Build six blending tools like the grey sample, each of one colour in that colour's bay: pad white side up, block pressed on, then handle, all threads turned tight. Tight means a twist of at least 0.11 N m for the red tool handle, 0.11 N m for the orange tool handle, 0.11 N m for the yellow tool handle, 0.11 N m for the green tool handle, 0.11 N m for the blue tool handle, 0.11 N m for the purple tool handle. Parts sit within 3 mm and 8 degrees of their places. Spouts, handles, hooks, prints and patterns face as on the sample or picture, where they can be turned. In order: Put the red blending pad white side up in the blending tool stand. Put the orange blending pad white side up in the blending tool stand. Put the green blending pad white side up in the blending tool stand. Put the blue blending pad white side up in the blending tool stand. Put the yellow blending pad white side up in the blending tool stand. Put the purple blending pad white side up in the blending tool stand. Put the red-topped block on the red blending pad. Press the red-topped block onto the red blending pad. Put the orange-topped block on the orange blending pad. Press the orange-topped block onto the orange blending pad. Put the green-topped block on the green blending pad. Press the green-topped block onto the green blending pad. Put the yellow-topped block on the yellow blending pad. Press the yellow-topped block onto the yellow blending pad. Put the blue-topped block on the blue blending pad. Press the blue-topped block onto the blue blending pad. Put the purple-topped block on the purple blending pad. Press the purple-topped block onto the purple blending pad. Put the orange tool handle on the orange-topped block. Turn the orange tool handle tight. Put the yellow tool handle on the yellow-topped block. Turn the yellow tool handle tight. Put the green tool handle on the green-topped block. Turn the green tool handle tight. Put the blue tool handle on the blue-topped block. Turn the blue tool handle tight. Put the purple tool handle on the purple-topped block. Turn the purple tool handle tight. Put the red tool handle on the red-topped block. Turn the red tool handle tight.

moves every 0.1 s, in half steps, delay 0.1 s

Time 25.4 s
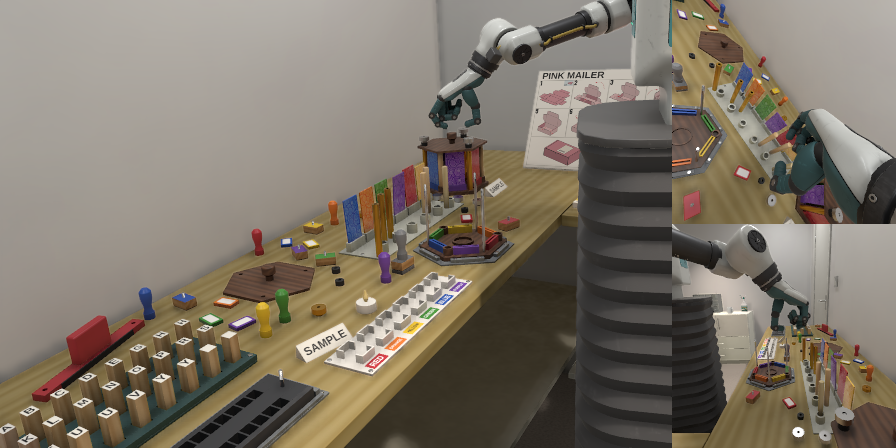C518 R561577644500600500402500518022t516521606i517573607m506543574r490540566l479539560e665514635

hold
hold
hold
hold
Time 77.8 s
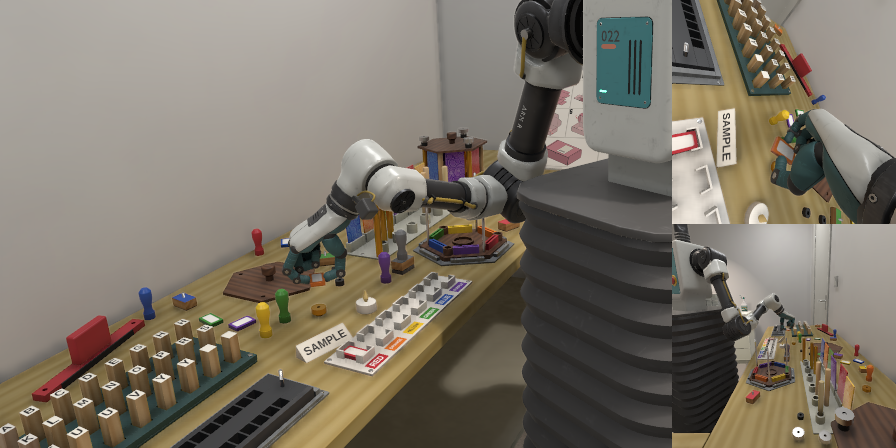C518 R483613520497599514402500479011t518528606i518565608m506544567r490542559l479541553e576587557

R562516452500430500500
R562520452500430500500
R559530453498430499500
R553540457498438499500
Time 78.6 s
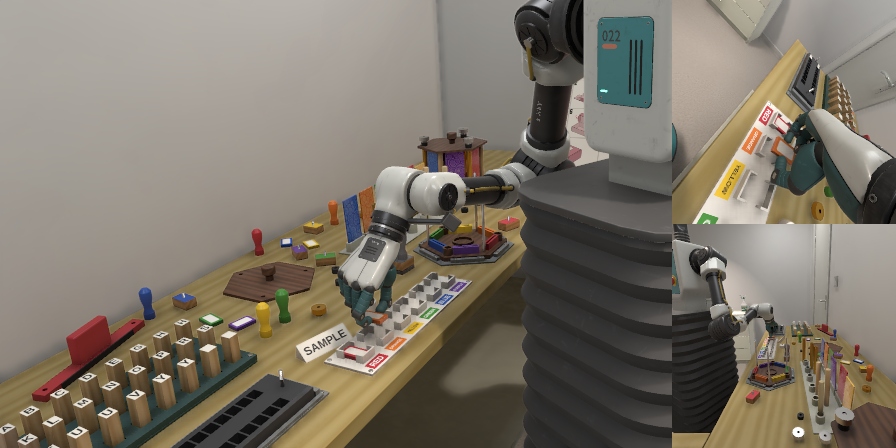C518 R501626505488599509443500418011t518528606i518565608m506544567r490542559l479541553e588585560

R499502497
hold
hold
hold
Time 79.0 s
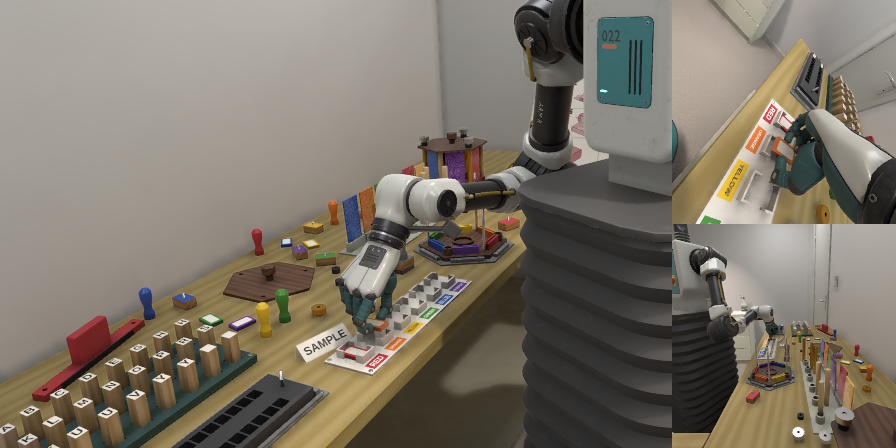C518 R501627505489599508443500418011t518528606i518565608m506544567r490542559l479541553e588585560

hold
hold
R499500497
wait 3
R502496494
R503496492
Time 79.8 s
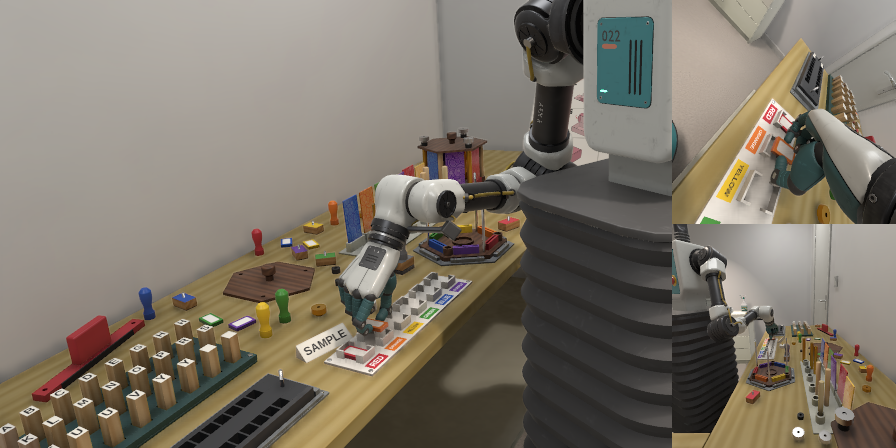C518 R501627505489599508443500418011t518528606i518565608m506544567r490542559l479541553e588585560

R502500494
R501504498500500500500
R501510498
R499512497
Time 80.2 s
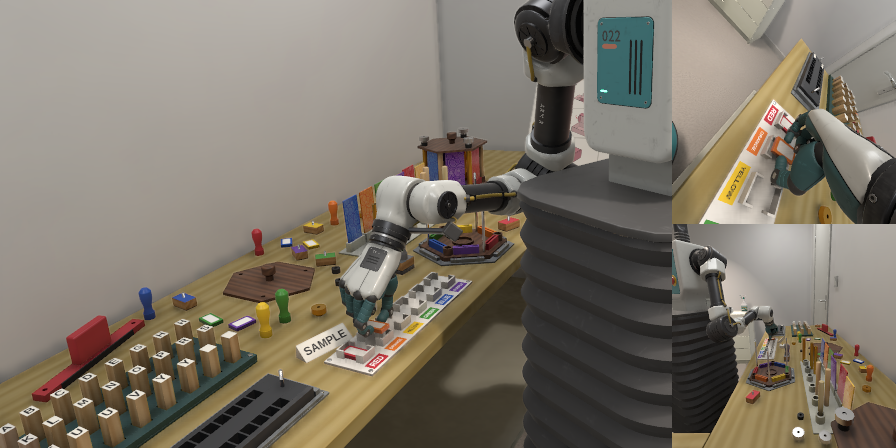C518 R501629505489599508443500418011t518528606i518565608m506544567r490542559l479541553e589586559

R499514497
R499516497499500502500
R501514498
R501508498
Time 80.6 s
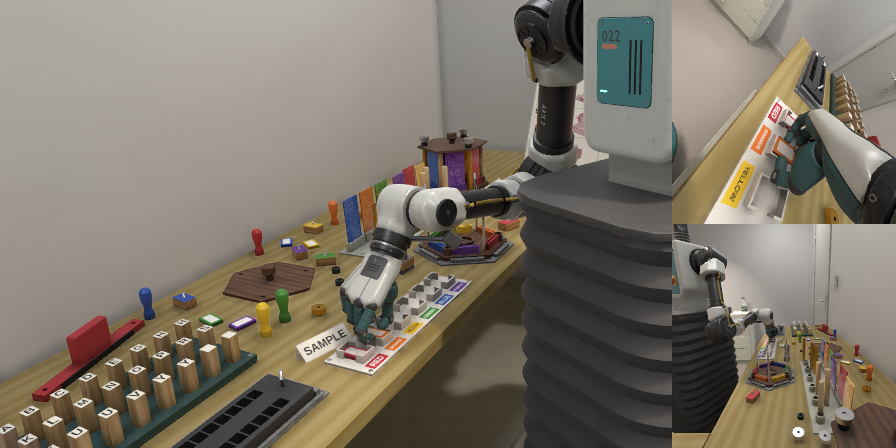C518 R501632505488599508443500418011t518528606i518565608m506544567r490542559l479541553e590587557

hold
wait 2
R501498498500502500500t500501500i500498500
Rt501500500i500499500
R499496497500502500500t500498500i500502500
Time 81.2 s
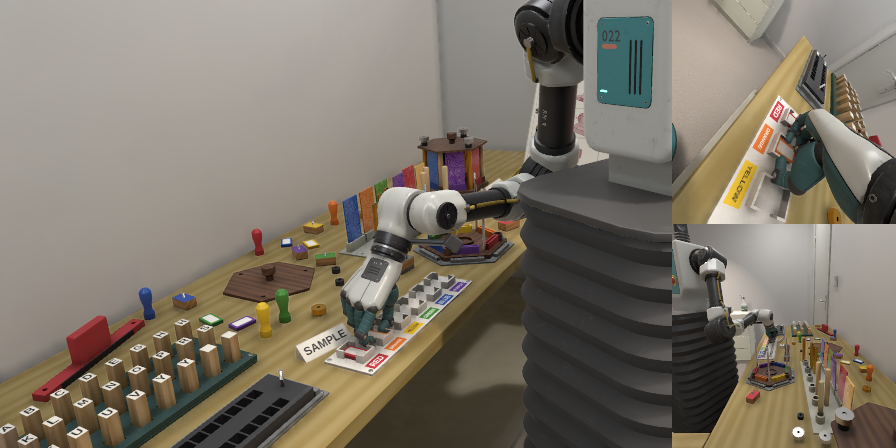C518 R501633505488599508443499418011t518528607i518565608m506544567r490542559l479541553e590587556

R499494497t499495500i500504499
R499488496t498492501i499508499m500500502r500500502l500500501
R501480498t499494500m500500504r500498503l500499504
R501470498t499498499i499504500m500500505r500498503
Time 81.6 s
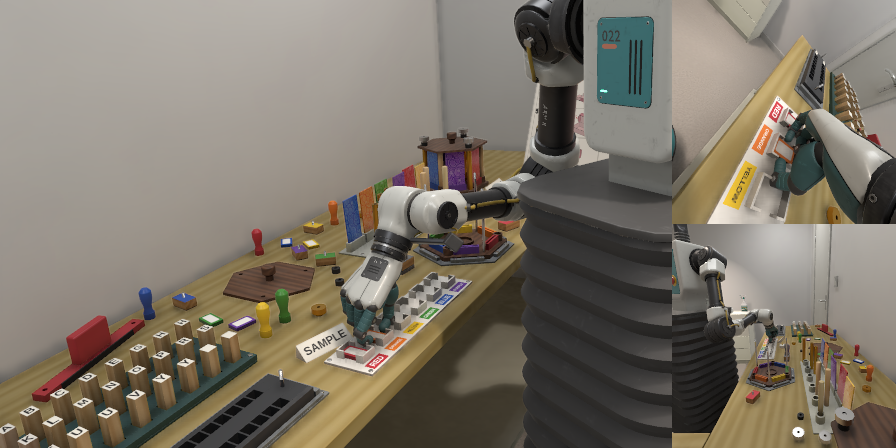C518 R501631504488599508442499419021t517521607i517571607m506544568r490542560l478541554e590587557

R501464498t500500499m500500505r500498503l500499504
R499468497r500500502
R499476497r500500502
Rr500500502l501500501
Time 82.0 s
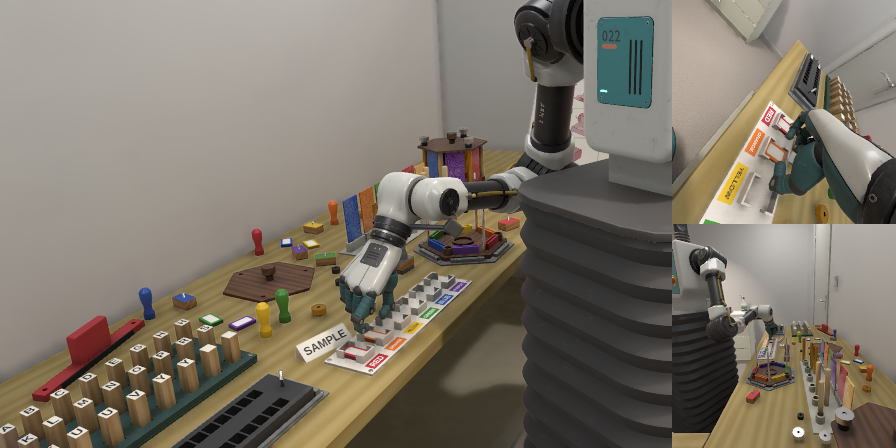C518 R501625505488599508442499419023t517520606i517573607m506543574r490540564l478540559e588585561

R501494496r500500502
hold
Rr500501501
R496498501
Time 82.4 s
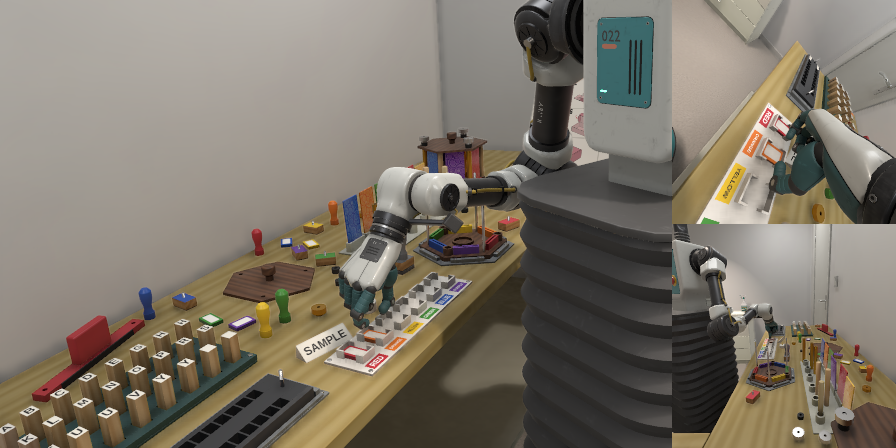C518 R501624504488599508442499418023t517520606i517573607m506543574r490540566l479540559e588585561

R473492510499502497500
R448484520499504497500
R426480529499506497500
R413476537497508497500
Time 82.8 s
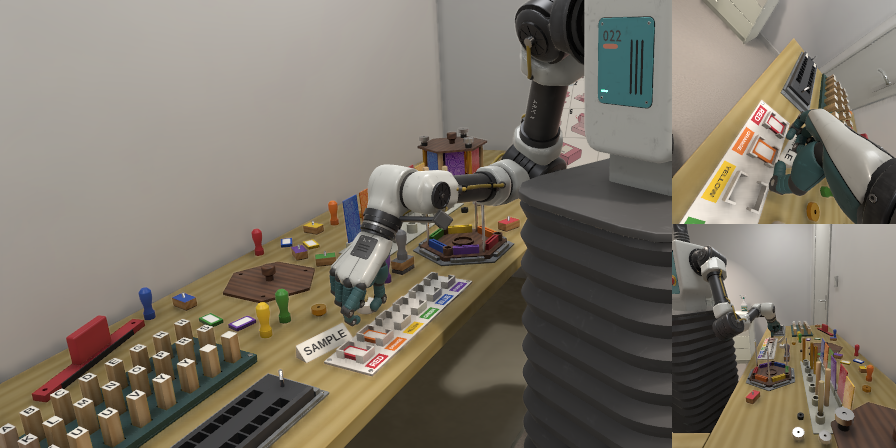C518 R494622508489599507441499420023t517520606i517573607m506543574r490540566l479540559e577580569

R406474539497510497500
R405472540497510497500
R406472539497510497500
R407472539497508497500
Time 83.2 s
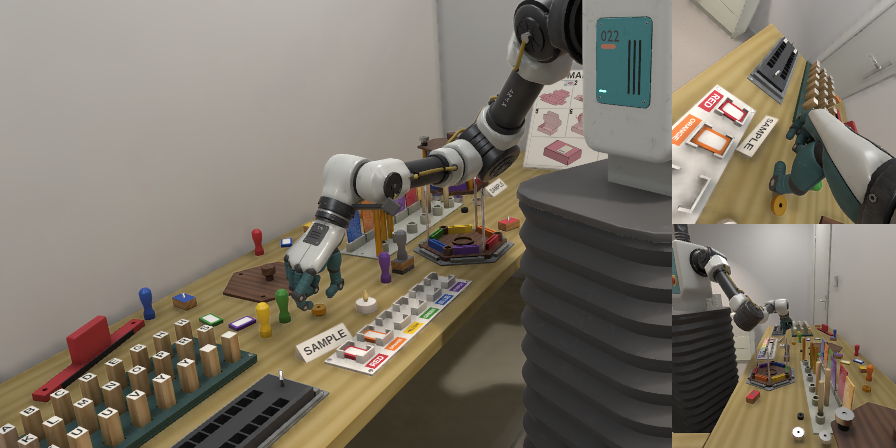C518 R475617517493600505435499424023t517520606i517573607m506543574r490540566l479540559e559570575

R407480539497508497500
R405486540497508497500
R406496539497510497500
R405502540497510497500
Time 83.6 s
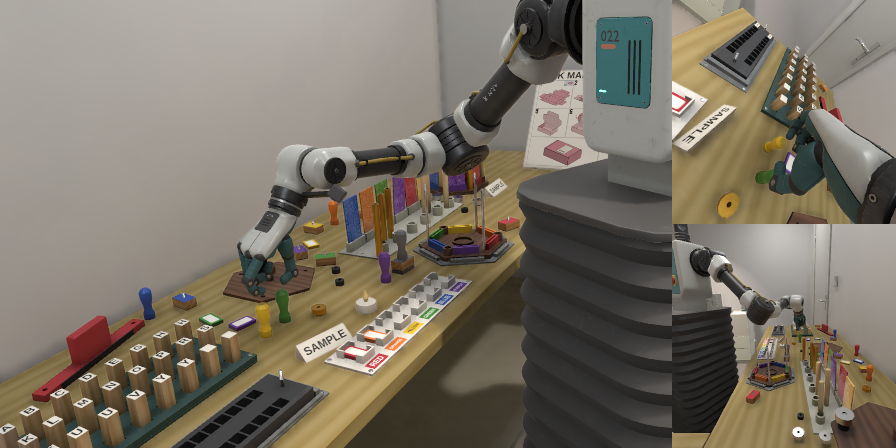C518 R457614524496600503431499427023t517520606i517573607m506543574r490540566l479540559e549569571

R405506540497508497500
R407508539498508499500
R420518535498508499500
R434530530498506499500
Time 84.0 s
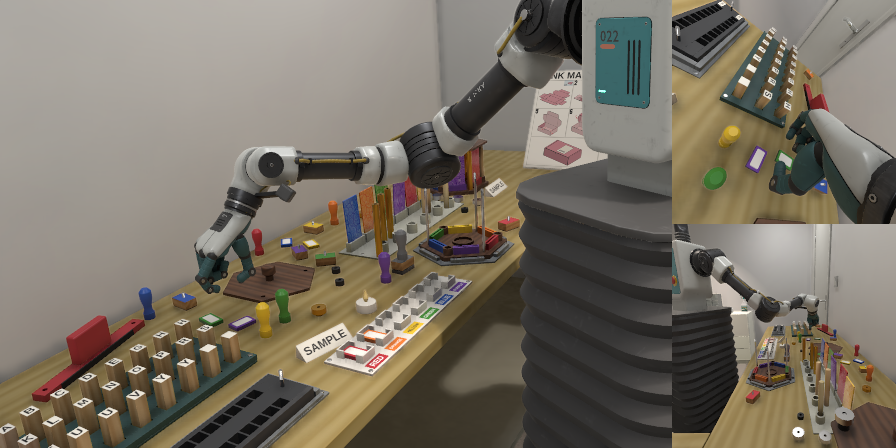C518 R435616534499600500426499433023t517520606i517573607m506543574r490540566l479540559e530569554

R457536519500504500500
R483538507
R500530500
R504514499
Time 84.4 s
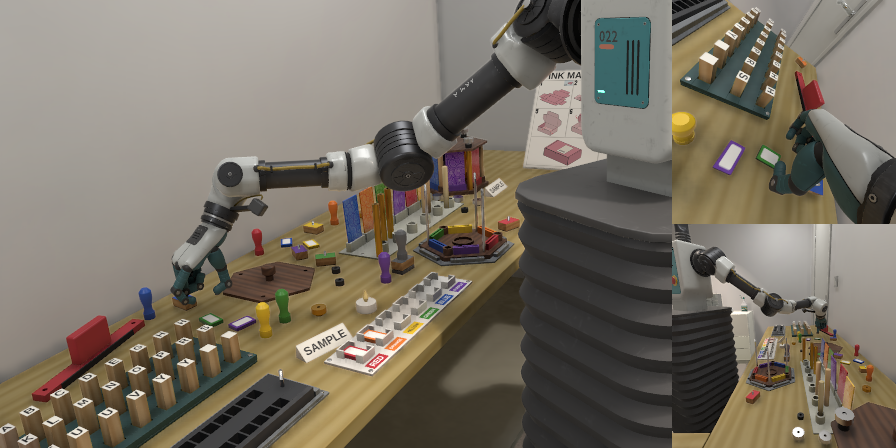C518 R427624537500600499425499434023t517520606i517573607m506543574r490540566l479540559e523566546

R504502499
hold
hold
hold
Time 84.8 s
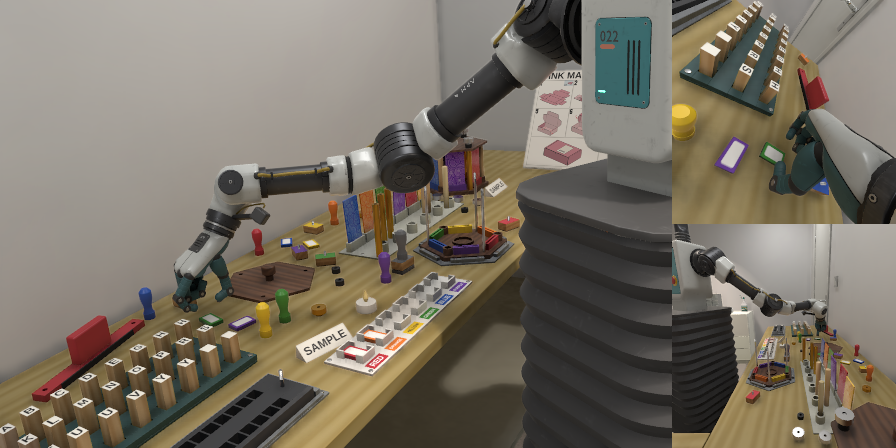C518 R427626538499600500425499434023t517520606i517573607m506543574r490540566l479540559e523567546

hold
hold
R504494501
R506492502
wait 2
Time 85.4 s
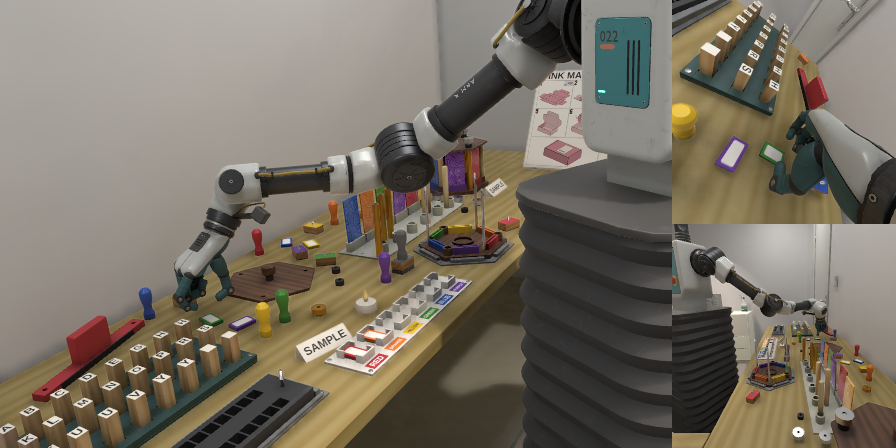C518 R427625538499600500425499434023t517520606i517573607m506543574r490540566l479540559e523567547

hold
R505508498
R505520498
R505528498500502500500
R504526499
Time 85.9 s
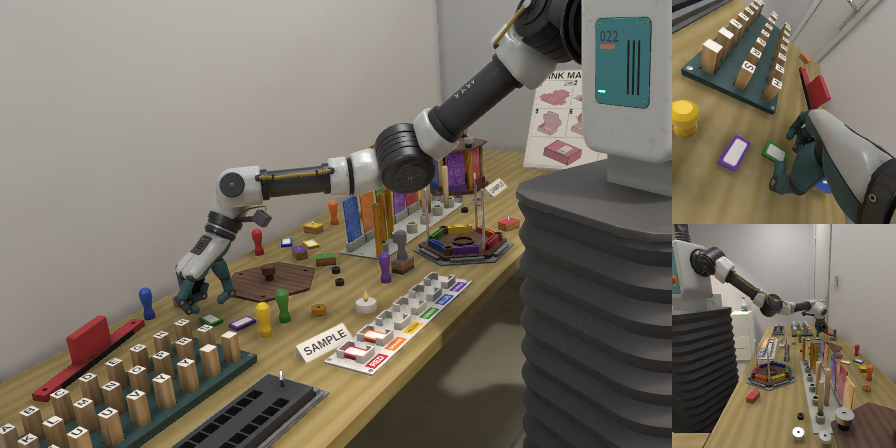C518 R428629538499600500425499434023t517520606i517573607m506543574r490540566l479540559e523567545

R504524499
R504520499
R505510498
hold
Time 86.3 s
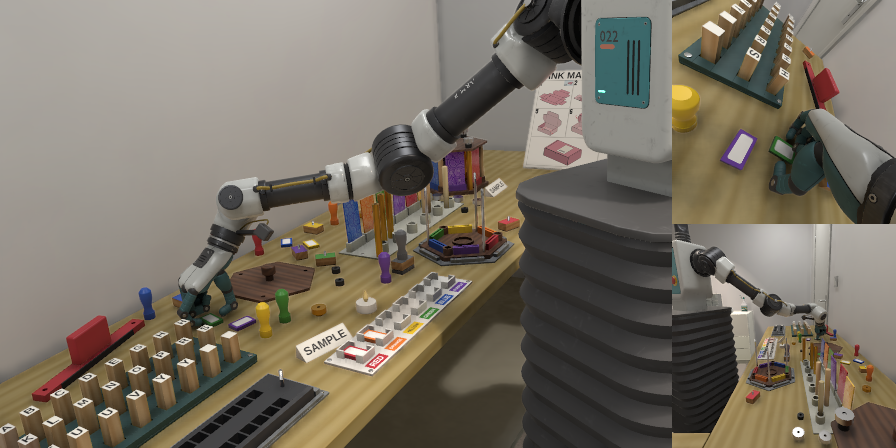C518 R428634538499600500424499435023t517520606i517573607m506543574r490540566l479540559e522567543

Ri500500501
R503498499501500498500
hold
hold
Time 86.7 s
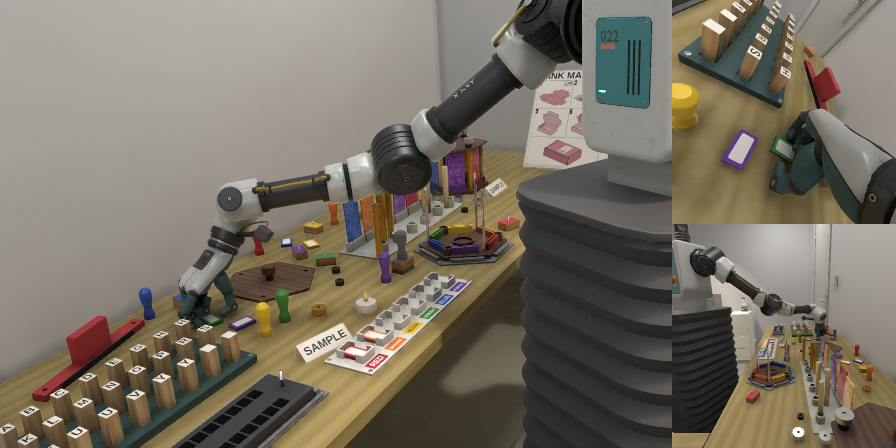C518 R428634538500600500424500435022t517520606i517572607m506543574r490540566l479540559e521567542

Rt500505500i500496501
hold
Ri500496501
Rt500502500i500495500
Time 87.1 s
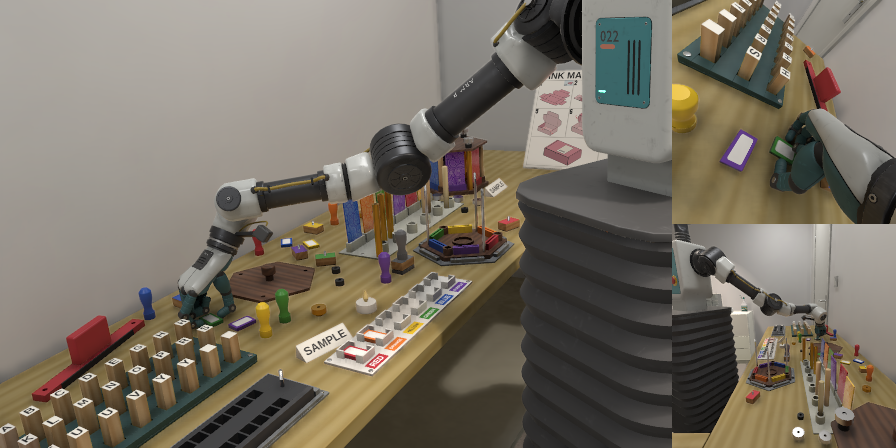C518 R427634538500600500424500435016t517525606i517569607m506543574r490540566l479540559e521566542

Rt500502500
Rt501502500i501495500
Rt500499500i500499500
Rt500501499i500498499m500500498r500500498l500500498
Rm500500497r500500497
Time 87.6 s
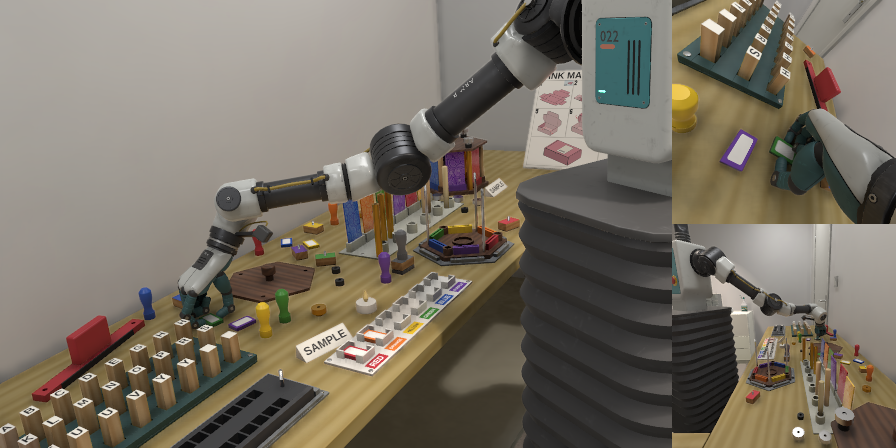C518 R427634538500600500424500435014t517525606i518565607m506543573r490540566l479540559e521566542

R506498500t500503499i500497499m500500497l500500497
Rm500500497r500500497
Ri500497500m500500497r500500497l500500498
Rm500500497r500500497l500501498
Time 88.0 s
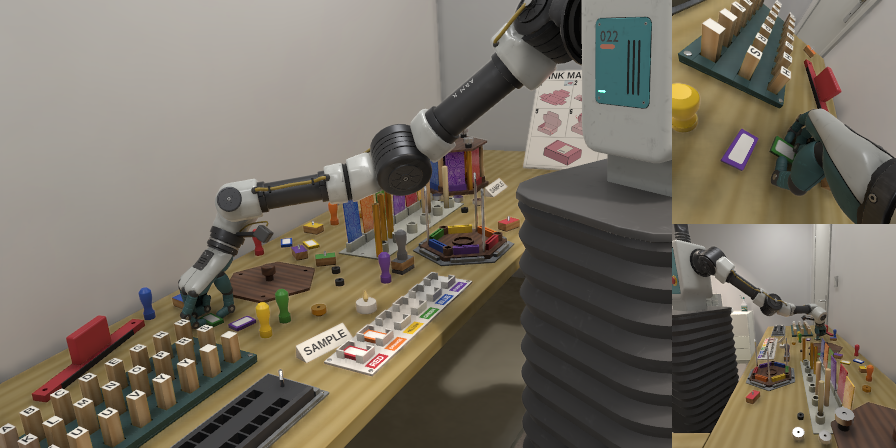C518 R428634538500600500424500435012t517527606i518565607m506544569r490540562l479540556e521567542

R504494499t500501500m500500497r500501498l500501498
R504474499
R504450499
R503430499r499501499
